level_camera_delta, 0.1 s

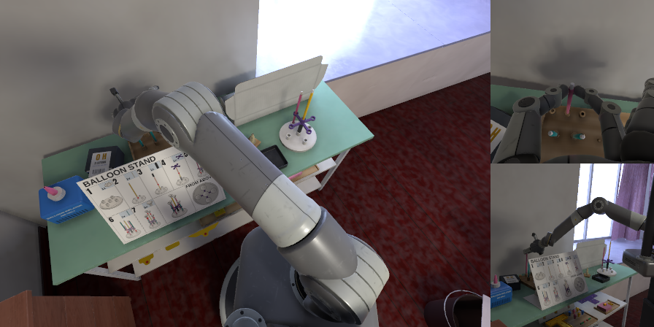R -463 729 665, -40 53 75, 87 -5 50, 7, tips 0 -19 176, 30 125 157, 0 12 178, -30 125 157. Camera 939, 0 87 49, 100 0 0

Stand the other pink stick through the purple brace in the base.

R501480500500500500493t500519491i500493506m500470483r500495505
